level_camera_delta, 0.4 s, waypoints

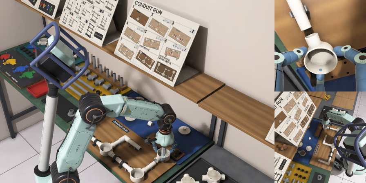R 129 1254 1220, 0 100 0, 12 0 99, 58, tips 0 -36 146, 32 19 146, -32 19 146. Base. Camera 1294, 0 58 81, 100 0 0

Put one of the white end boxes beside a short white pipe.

R498501497501500500485t500532486i461477477m538477476 B500500500
